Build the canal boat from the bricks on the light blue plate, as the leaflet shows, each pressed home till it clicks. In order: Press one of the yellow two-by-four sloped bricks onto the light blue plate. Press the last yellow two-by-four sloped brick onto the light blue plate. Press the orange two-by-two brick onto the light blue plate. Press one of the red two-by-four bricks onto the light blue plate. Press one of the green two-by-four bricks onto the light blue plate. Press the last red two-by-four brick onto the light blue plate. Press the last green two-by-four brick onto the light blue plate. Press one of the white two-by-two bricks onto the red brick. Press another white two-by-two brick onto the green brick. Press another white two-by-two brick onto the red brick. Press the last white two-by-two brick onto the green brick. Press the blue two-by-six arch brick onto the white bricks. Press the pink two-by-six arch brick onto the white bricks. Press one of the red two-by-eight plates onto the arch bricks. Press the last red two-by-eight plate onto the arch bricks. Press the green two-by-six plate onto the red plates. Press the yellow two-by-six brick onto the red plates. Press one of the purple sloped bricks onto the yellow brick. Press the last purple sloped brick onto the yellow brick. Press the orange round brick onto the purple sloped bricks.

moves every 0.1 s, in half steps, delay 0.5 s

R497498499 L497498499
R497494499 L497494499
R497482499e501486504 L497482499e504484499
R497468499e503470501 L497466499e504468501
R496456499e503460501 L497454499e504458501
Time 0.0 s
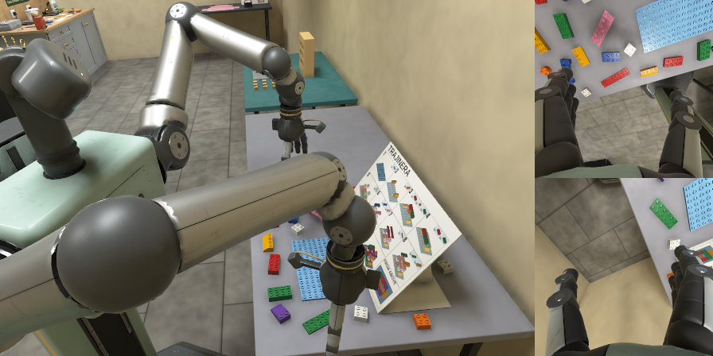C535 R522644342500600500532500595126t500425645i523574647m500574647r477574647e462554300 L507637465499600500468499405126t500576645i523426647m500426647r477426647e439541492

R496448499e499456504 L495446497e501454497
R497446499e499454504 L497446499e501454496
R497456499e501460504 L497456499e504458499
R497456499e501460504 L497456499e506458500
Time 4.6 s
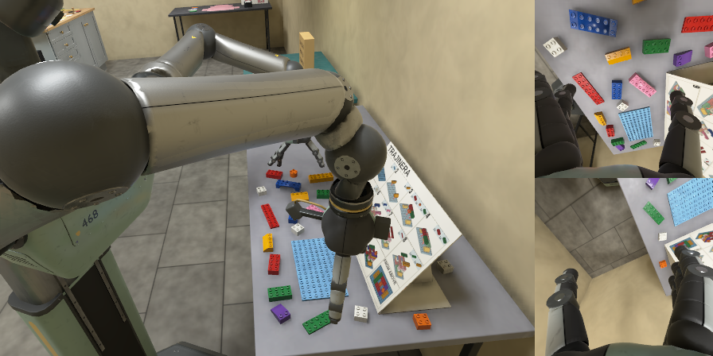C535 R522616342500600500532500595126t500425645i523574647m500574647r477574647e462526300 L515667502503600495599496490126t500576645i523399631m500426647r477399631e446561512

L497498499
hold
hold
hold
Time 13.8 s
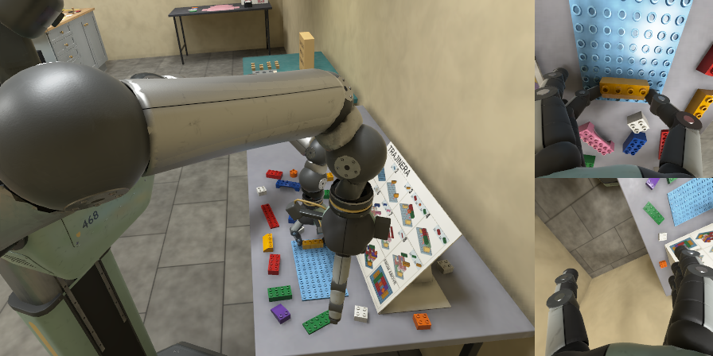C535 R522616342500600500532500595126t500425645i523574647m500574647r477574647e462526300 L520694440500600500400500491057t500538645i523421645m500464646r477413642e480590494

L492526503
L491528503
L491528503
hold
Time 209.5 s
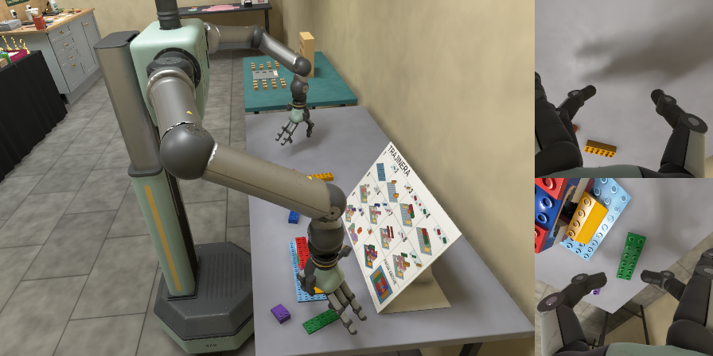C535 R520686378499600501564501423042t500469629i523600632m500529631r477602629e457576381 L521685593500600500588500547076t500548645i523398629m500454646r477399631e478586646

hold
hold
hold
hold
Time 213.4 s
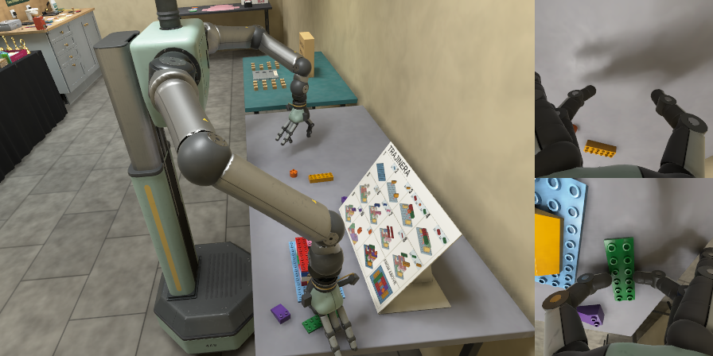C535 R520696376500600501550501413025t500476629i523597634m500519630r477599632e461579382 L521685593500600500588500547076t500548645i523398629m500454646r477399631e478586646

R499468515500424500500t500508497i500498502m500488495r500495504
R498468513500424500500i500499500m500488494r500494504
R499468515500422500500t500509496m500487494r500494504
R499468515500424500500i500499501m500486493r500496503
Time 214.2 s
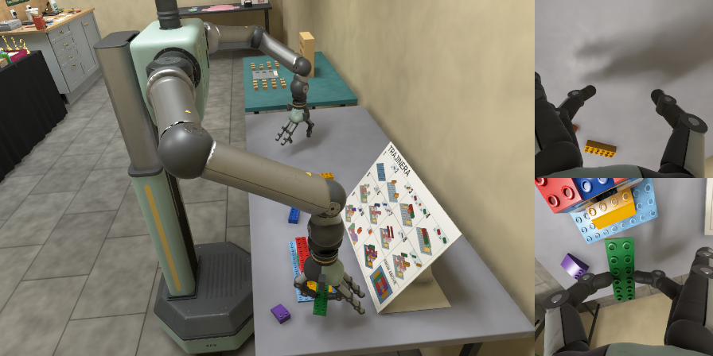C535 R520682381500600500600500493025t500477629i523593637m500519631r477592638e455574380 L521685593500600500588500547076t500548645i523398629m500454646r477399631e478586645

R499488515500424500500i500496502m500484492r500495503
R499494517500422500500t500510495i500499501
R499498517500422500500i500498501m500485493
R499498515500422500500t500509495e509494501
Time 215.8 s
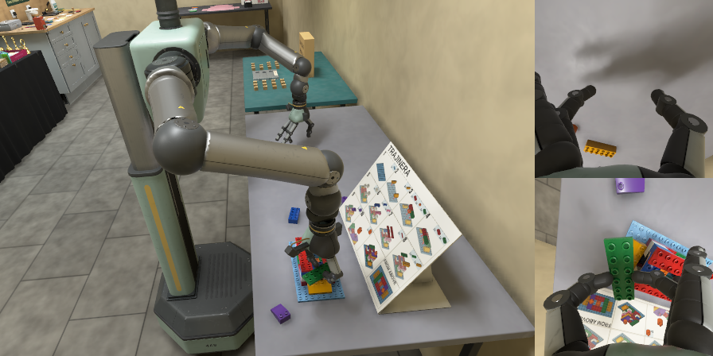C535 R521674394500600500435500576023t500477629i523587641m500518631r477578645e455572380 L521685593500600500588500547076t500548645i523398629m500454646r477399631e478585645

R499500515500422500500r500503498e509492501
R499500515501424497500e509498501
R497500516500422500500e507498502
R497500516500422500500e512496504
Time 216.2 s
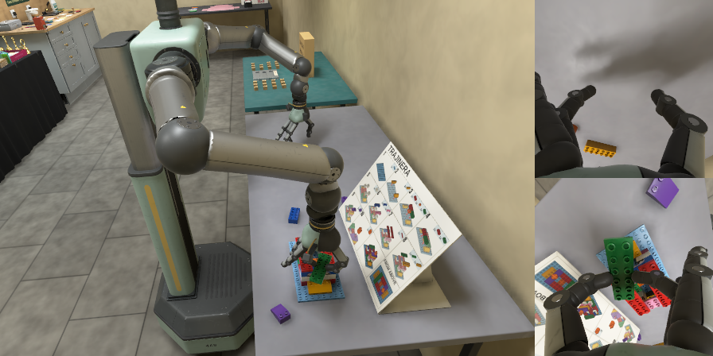C535 R521674397500600500404500527023t500477629i523590639m500517631r477585641e456572380 L521685594500600500588500547076t500548645i523398629m500454646r477399631e478585645

R499498515500422500500
R499500515500420500500
R499500515500422500500
R499500515500422500500
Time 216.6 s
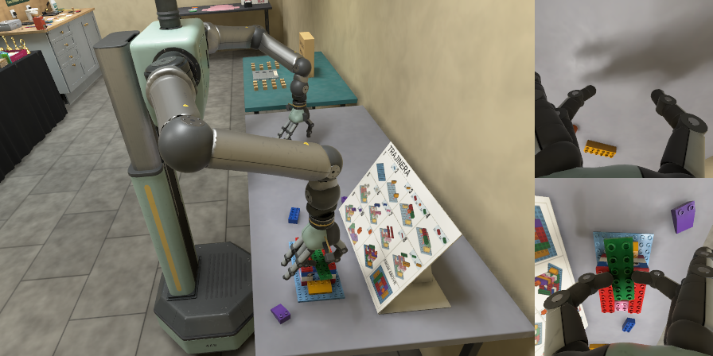C535 R521674400500600500405501469023t500477629i523593637m500517631r477589639e457571381 L521685594500600500588500547076t500548645i523398629m500454646r477399631e478586645

R499500515502422499500
R499502515502428499500
R498506513500438500500
R499514509500456500500
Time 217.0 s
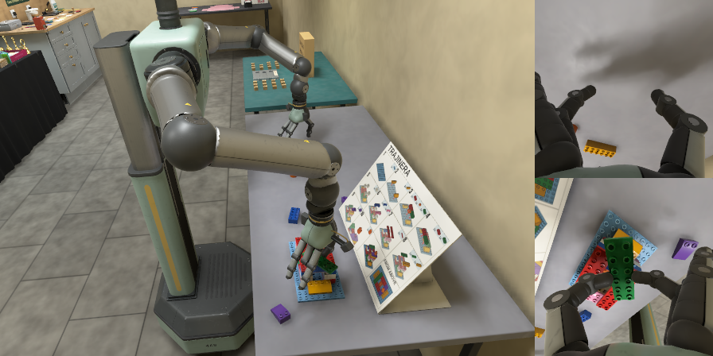C535 R521675403500600500439500421023t500477629i523593637m500517631r477589639e459571381 L521685594500600500588500547076t500548645i523398629m500454646r477399631e478585645

R497522505500476500500e515498506
R497516503500490500500e512496504
R498504501
hold
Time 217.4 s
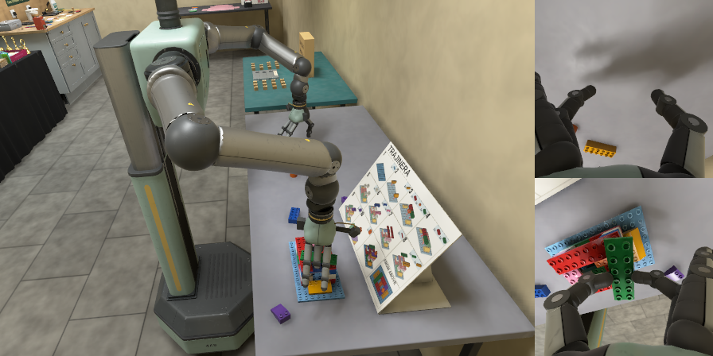C535 R521676406500600501489501401023t500477629i523593637m500517631r477589639e460571382 L521685594500600500588500547076t500548645i523398629m500454646r477399631e478585645

hold
R498502501
R497506499
R497506499
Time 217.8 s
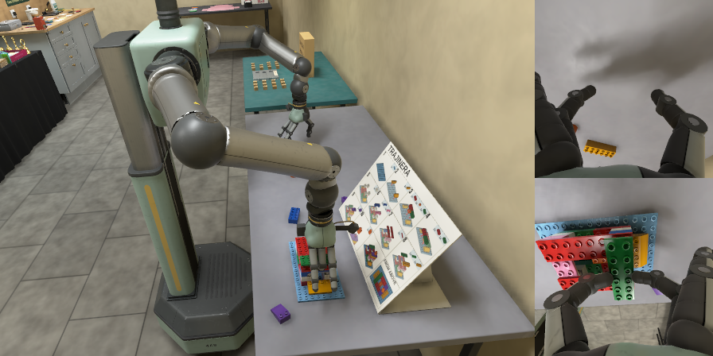C535 R521679407499600501506501400023t500477629i523593637m500517631r477589639e462571382 L521685593500600500588500547076t500548645i523398629m500454646r477399631e478586645

R498504501
hold
hold
hold
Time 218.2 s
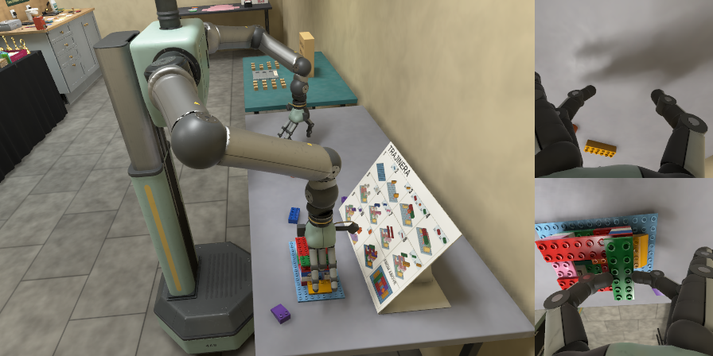C535 R521680407499600501506501400023t500477629i523593637m500517631r477589639e462571382 L521685594500600500588500547076t500548645i523398629m500454646r477399631e478586646

R498500501
R498502501499498498500
R498504501
R496506501
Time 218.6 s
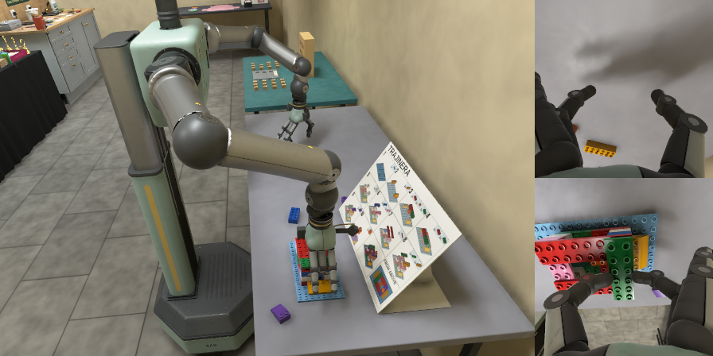C535 R521681407499600501506501400023t500477629i523593637m500517631r477589639e463571382 L521685594500600500588500547076t500548645i523398629m500454646r477399631e478586646

R496512499
R494516500
R493516498t500503499i500502498
Ri500503498r500502499
R493514498r500503498
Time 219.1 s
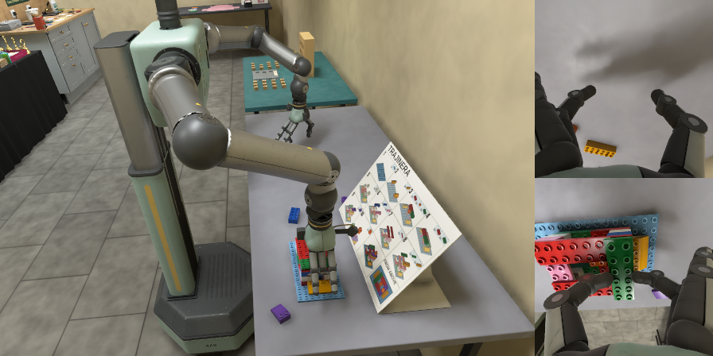C535 R521682407500600501507501400023t500477629i523593637m500518631r477589639e463572382 L521685594500600500588500547076t500548645i523398629m500454646r477399631e478586646

Ri500505496r500504498
Rt500502500i500503498m500495499r500502499
R496508499t500501500i500500501m500498500r500499501
R498502501t500499500i500498501m500500501r500497502
R498498501m500501500
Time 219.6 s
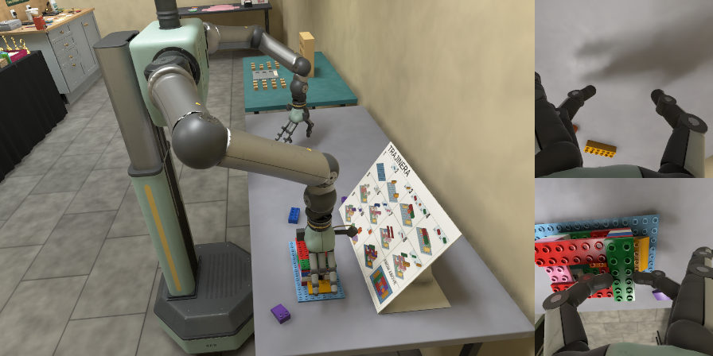C535 R521683407501600501507500400023t500477627i523593637m500518629r477591638e463572382 L521685594500600500588500547076t500548645i523398629m500454646r477399631e478586645

R498494501t500499500
Rt500498500i500503498m500502500
R498492501t500495501m500505501
Rt500492501i500507495m500510501r500503497
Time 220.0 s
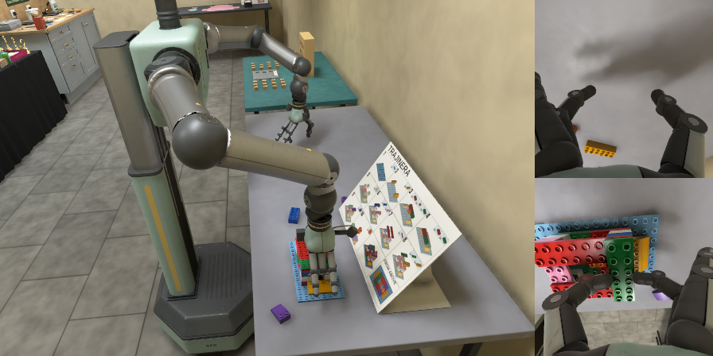C535 R521683407500600501507501400023t500477627i523595636m500518629r477593637e463572383 L521685594500600500588500547076t500548645i523398629m500454646r477399631e478586645

R499494503t500491502i500506495m500513502r500507494
Rt500490502i500505496m500515503r500509493
R499494503t500488503i500504497m500517504
Rt500487504m500519505r500505497
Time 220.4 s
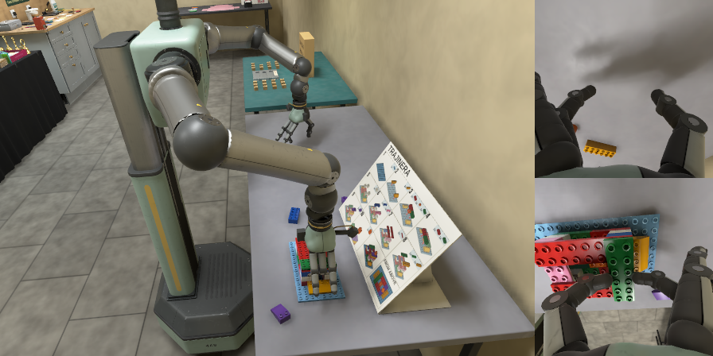C535 R521682407500600501507501400024t500476627i523590639m500518628r477591638e462572382 L521685593500600500588500547076t500548645i523398629m500454646r477399631e478586646

Rt500486504i500504497m500522505r500503497
Rt500491502i500504496m500504501
Ri500504496m500495499
Rt500499500m500492499r500501499
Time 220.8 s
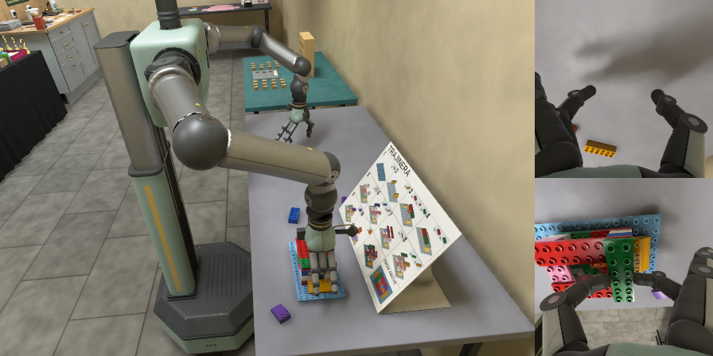C535 R521682407500600500507500400025t500475626i523595636m500518627r477598633e462572382 L521685594500600500588500547076t500548645i523398629m500454646r477399631e478586646

Rt500502500r500501500
Rt500503500i500507494
Rt500504501
Rt500505501i500504496m500499500
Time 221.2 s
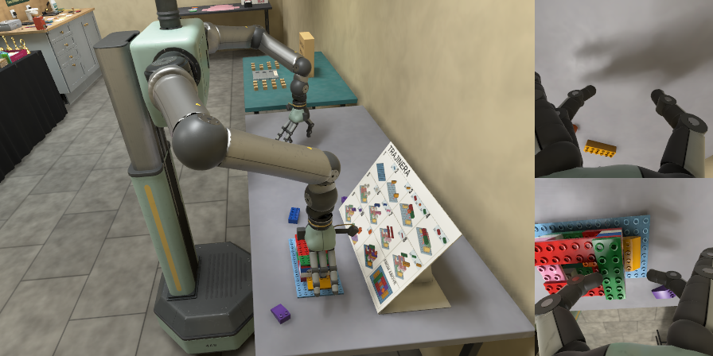C535 R521682407500600500507500400055t500462630i523598633m500535632r477601630e462572382 L521685594500600500588500547076t500548645i523398629m500454646r477399631e478586646

Rt500505500i500501499
Rt500505499
Rt500504499i500503497
Ri500503498
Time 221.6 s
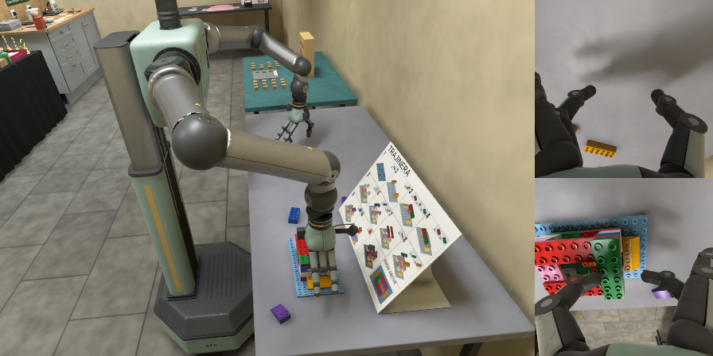C535 R521682407500600500507500400048t500463631i523600631m500529631r477603629e462572382 L521685594500600500588500547076t500548645i523398629m500454646r477399631e478586646

Rt500503499
Ri500501499
hold
Rt500501499
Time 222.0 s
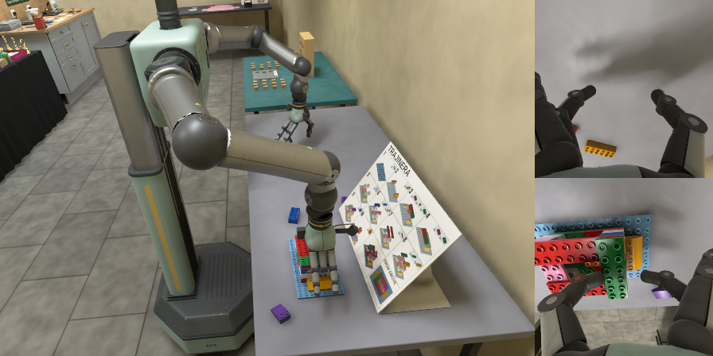C535 R521682407500600501507501400043t500468631i523601631m500528631r477603629e462572382 L521685594500600500588500547076t500548645i523398629m500454646r477399631e478586646

hold
hold
R497496503490500501500t500500499
R497494503478500499500t500503499m500498500
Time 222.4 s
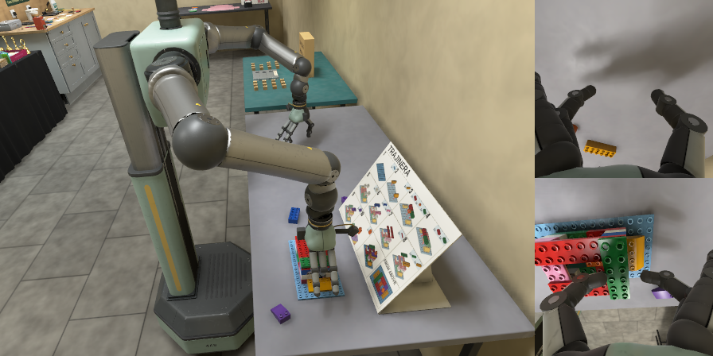C535 R521682407500600500507500400041t500470631i523603629m500528631r477603629e462572382 L521685593500600500588500547076t500548645i523398629m500454646r477399631e478586646

R497492505472500499500t500502498m500498499
R497492509472500499500t500506497i500497503m500492497r500498502
R497492511474500498500t500511495i500494505m500485494r500496504
R497492509476500497500t500516492i500494505m500478489r500493506
R497494509480500498500t500516492i500494505m500480489r500493506
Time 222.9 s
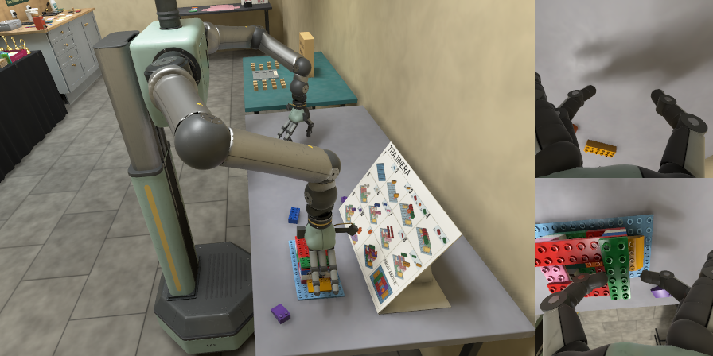C535 R521681407500600493507493400040t500470630i523603629m500528631r477603629e465571383 L521685593500600500588500547076t500548645i523398629m500454646r477399631e478586646

R498496507485500501500t500514494i500494505m500486494r500493505
R498496507492500501500t500511496i500494505m500492499r500494505
R498496507t500495504i500505496m500512509r500506495
R498498507t500492505i500506495m500513509r500509493
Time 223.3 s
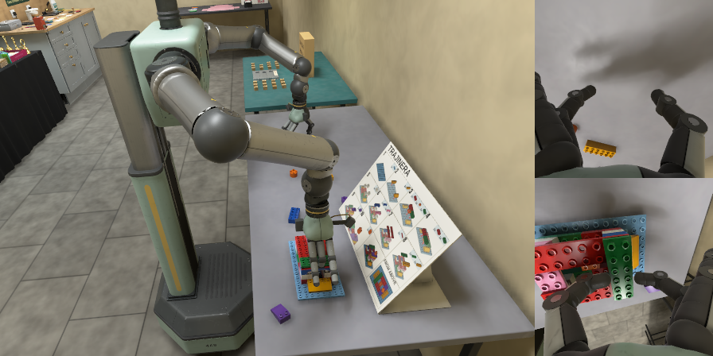C535 R521680408502596473506473404017t500479627i523598633m500513625r477599633e473571388 L521685594500600500588500547076t500548645i523398629m500454646r477399631e478586646

R497498505t500491505m500512508
Rt500494503i500506495r500505495
hold
Rr500502498
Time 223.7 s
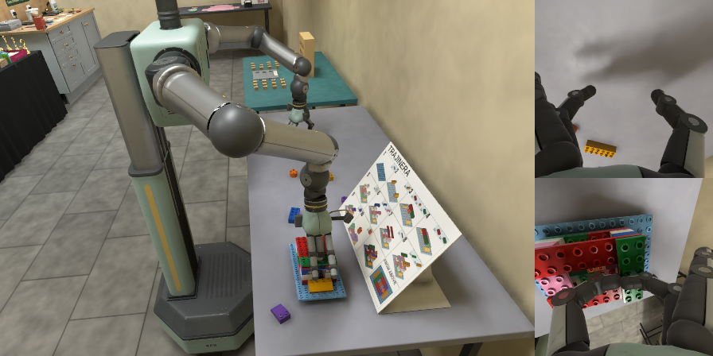C535 R521680409502594467506467406000t500488626i523593637m500504623r477593637e478571390 L521685594500600500588500547076t500548645i523398629m500454646r477399631e478586646

Rr500502498
Rt500502499
Rt500503498
Rt500504498
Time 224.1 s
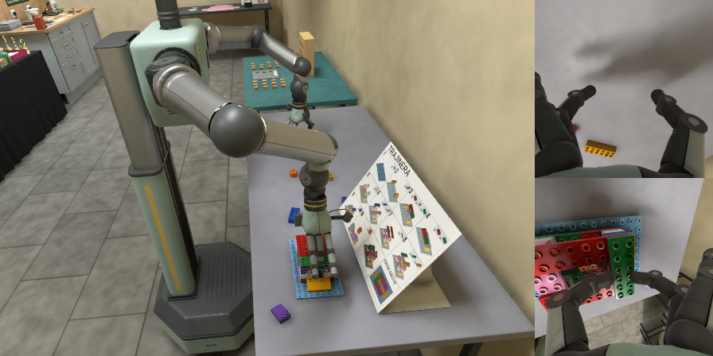C535 R521680410502594467506467406020t500478631i523602630m500516630r477600632e478571391 L521685594500600500588500547076t500548645i523398629m500454646r477399631e478586646

R498500501t500504497r500503498
R498502501t500504497
R496502501t500504497r500504496
R496504501t500504498
R496504501r500502498
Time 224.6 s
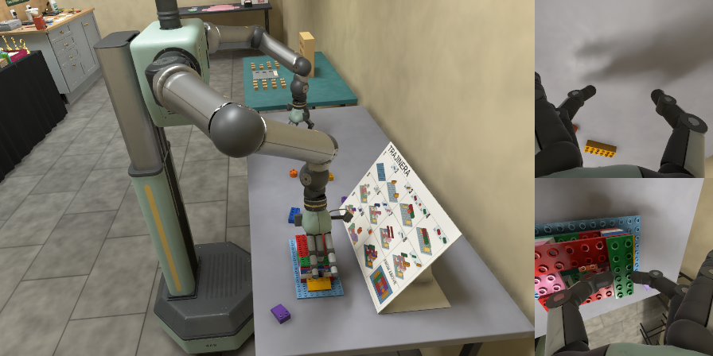C535 R521680410502594467506467406020t500479631i523602629m500516630r477598633e478571391 L521685594500600500588500547076t500548645i523398629m500454646r477399631e478586646

R496504501
hold
hold
R497504499
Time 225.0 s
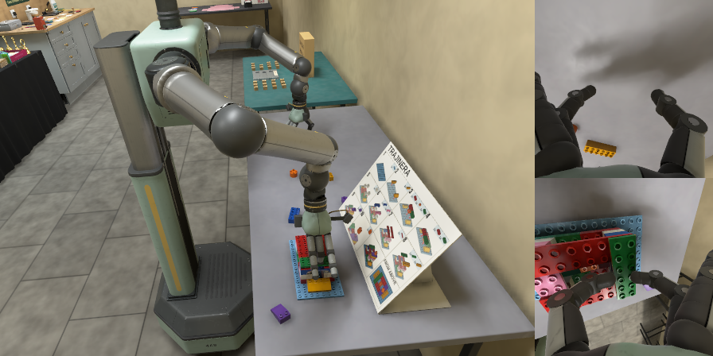C535 R521681410502594467506467406017t500482629i523602629m500516630r477602630e478571391 L521685594500600500588500547076t500548645i523398629m500454646r477399631e478586646

R496506499t500499501
R496508499m500501501
R496510499
Rt500497503m500501502
hold
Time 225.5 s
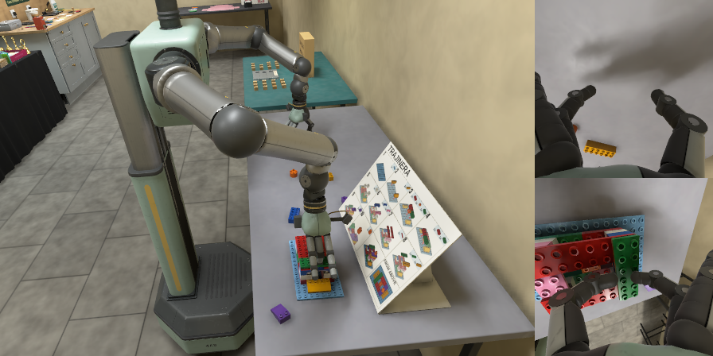C535 R521682410502594467506467406014t500484627i523602629m500516630r477602629e479572391 L521685594500600500588500547076t500548645i523398629m500454646r477399631e478586646

Rt500496504m500501503
Rt500495504
Rt500492504m500504503
R496510499t500488503m500509503
R497510503m500512504
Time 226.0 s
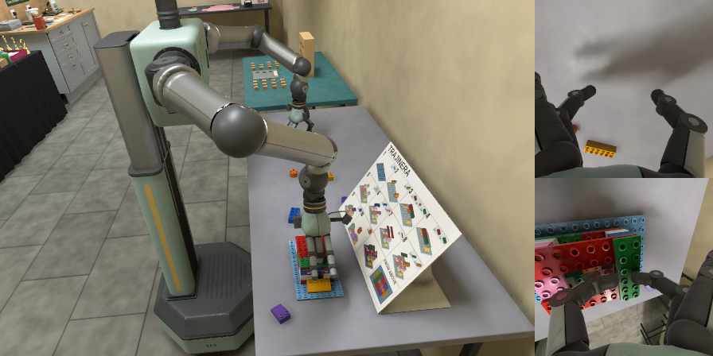C535 R521682410502594467506467406014t500485626i523602629m500516629r477602629e479572391 L521685594500600500588500547076t500548645i523398629m500454646r477399631e478586645

R497508503t500495499m500513504
R496508501m500512505
R496508501m500510504
R494506502m500507504
R496506499
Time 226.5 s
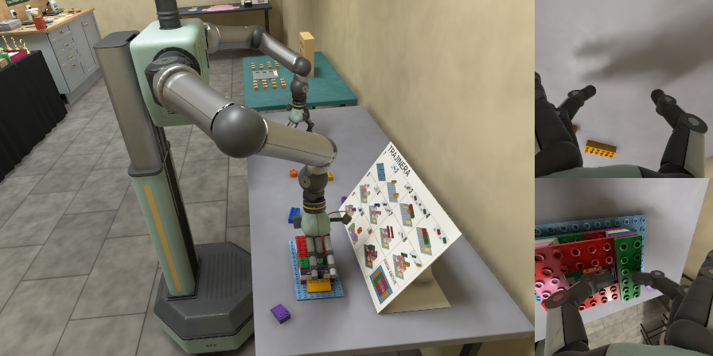C535 R521683411502594466506466406026t500475630i523602629m500519628r477602629e480572391 L521685594500600500588500547076t500548645i523398629m500454646r477399631e478586645

Rm500503503
Rm500501503
Rm500500503
Rm500499503
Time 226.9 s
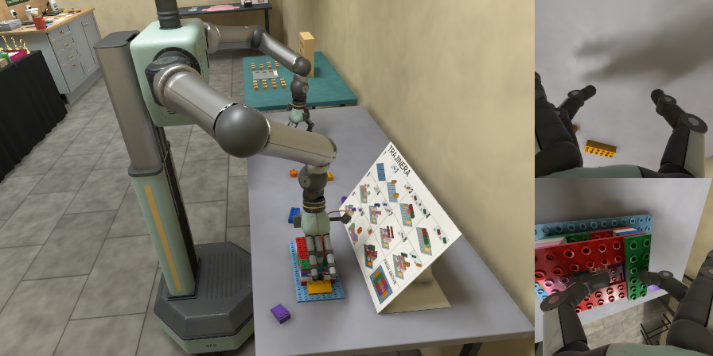C535 R521683412502594466506466406038t500473629i523602629m500529630r477602629e480572392 L521685594500600500588500547076t500548645i523398629m500454646r477399631e478586646

Rm500498503
R497502497
R497494497m500498503
R499488496504500501500
R499484492515500499500m500499501
R498484488523500501500m500499499
R496486482528500501500m500499498
R500488481532500502500m500499498
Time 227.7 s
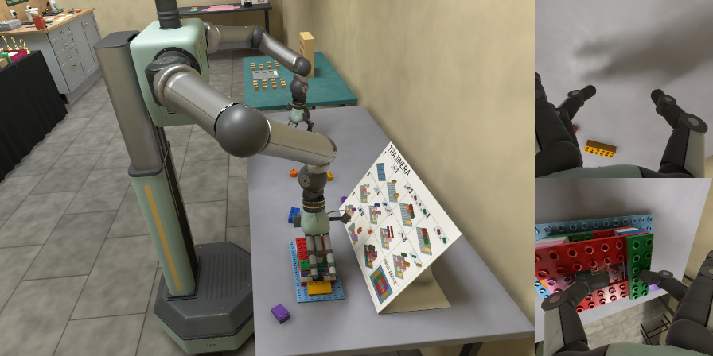C535 R520683412502594466506466406035t500473629i523602629m500526632r477602629e480572392 L521685594500600500588500547076t500548645i523398629m500454646r477399631e478586645

R502490480534500501500m500500498
R503492482528500501500
R499494490513500500500
hold
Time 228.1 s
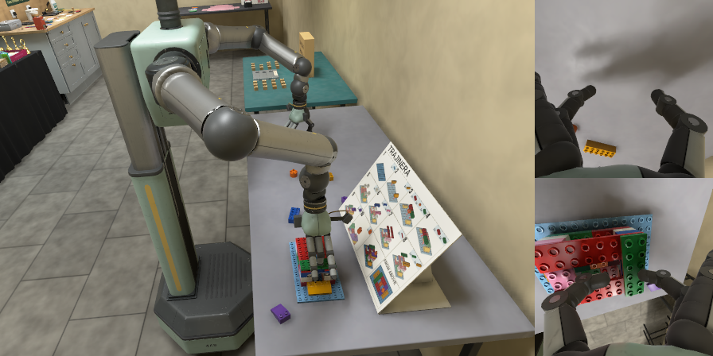C535 R520680410501598478506478403034t500473629i523603629m500525633r477602629e470571386 L521685594500600500588500547076t500548645i523398629m500454646r477399631e478586646

R497498503500500500500
R499498503
hold
Rt500503500m500497500
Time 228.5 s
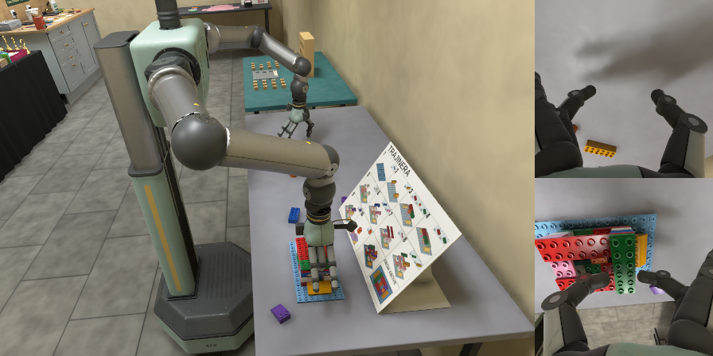C535 R521679406500600499507499400033t500474629i523603629m500525631r477602629e461572382 L521685593500600500588500547076t500548645i523398629m500454646r477399631e478586646

Rt500506500m500494500
Rt500509500m500491500
Rt500502500m500499500
Rt500504497i500498501m500492496r500497503
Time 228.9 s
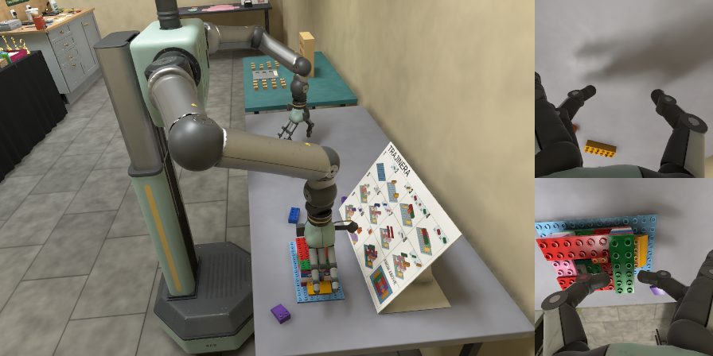C535 R521679406500600500507500400033t500474629i523603629m500525631r477602629e461572382 L521685594500600500588500547076t500548645i523398629m500454646r477399631e478586646

Rt500499500i500500499m500498500r500501500
Rt500502500i500501499m500496501
Rt500503501m500498502r500501499
Rt500504500
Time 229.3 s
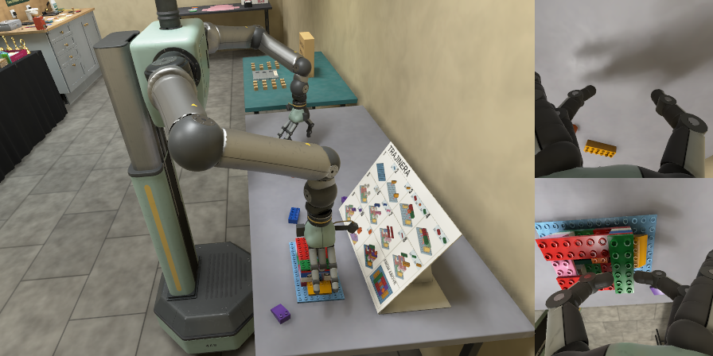C535 R521679406500600499507499400021t500480629i523603629m500518631r477602629e461572382 L521685594500600500588500547076t500548645i523398629m500454646r477399631e478586646

Rt500501499m500498499r500501499
Rt500506496i500496504m500489494r500499501
Rt500502500i500499500m500499500r500501499
Rt500502499i500499501m500497499
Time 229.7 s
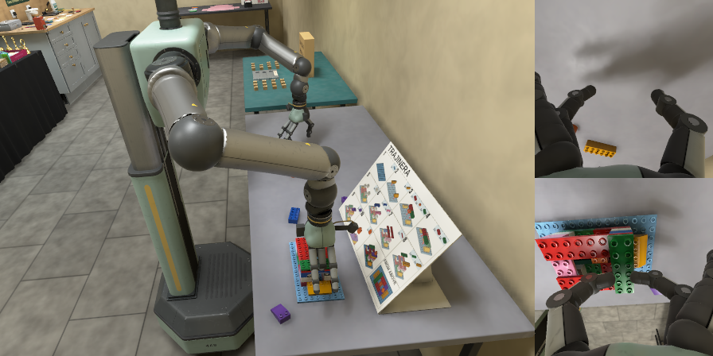C535 R521679406500600499507499400016t500481629i523603629m500514631r477602630e461572382 L521685594500600500588500547076t500548645i523398629m500454646r477399631e478586646

R497498503t500500502i500501499m500505503r500502498
Ri500504497
R498500501i500503497
R498500501r500503497
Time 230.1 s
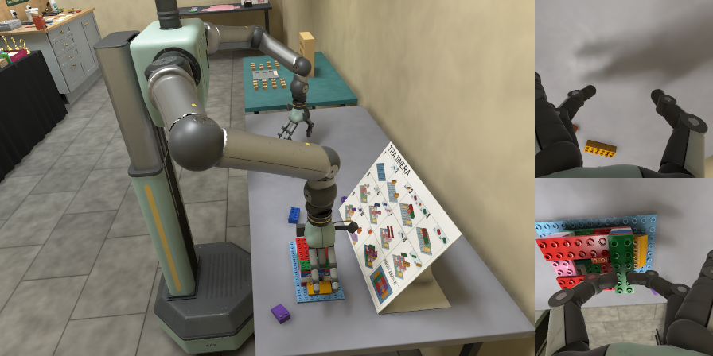C535 R521679406500600499507499400005t500485627i523602630m500508628r477601631e461572382 L521685594500600500588500547076t500548645i523398629m500454646r477399631e478586646

hold
R498500501
R498504501
R496510501
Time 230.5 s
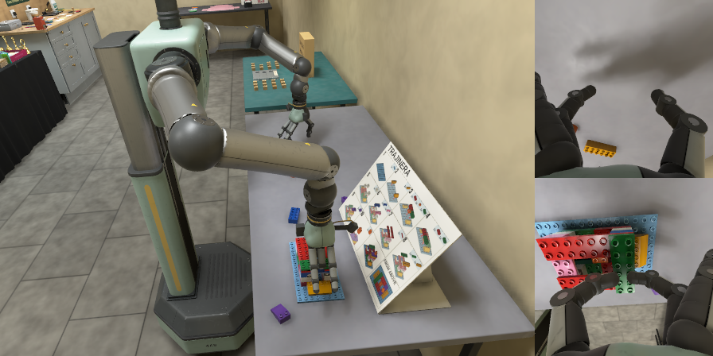C535 R521679407500600499507499400010t500485629i523602630m500512630r477601631e461572382 L521685594500600500588500547076t500548645i523398629m500454646r477399631e478586646

R494518500
R491522499
R489526497
R486528496t500498502m500502502r500502498
R488526496t500500502i500498502m500499501r500501499
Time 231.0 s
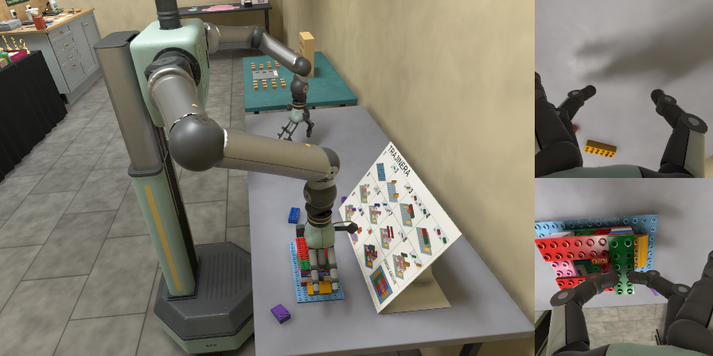C535 R521680407500600499507499400010t500485629i523603629m500513631r477601631e461572382 L521685594500600500588500547076t500548645i523398629m500454646r477399631e478586646

R490518495t500502501i500494505m500495500r500499501
R494506496t500505499m500490497r500496503
R499492496r500497502
R502478499t500500501i500501500m500498500r500500499
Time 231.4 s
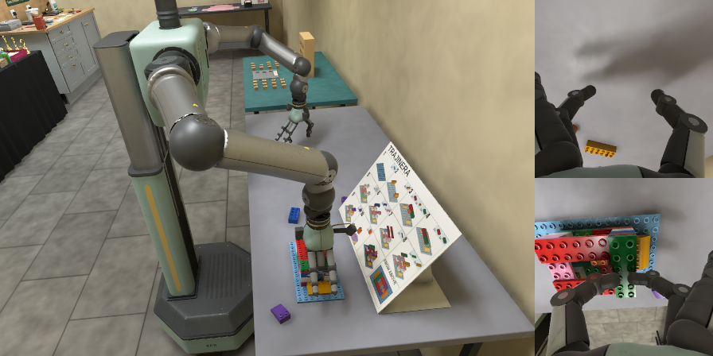C535 R520682407501600499507499400007t500487626i523603629m500512628r477601631e462573382 L521685594500600500588500547076t500548645i523398629m500454646r477399631e478586645

R503472501t500495503i500504497m500507504r500505496
Rt500493504i500505496m500510505r500506495
R499494503
Ri500501499
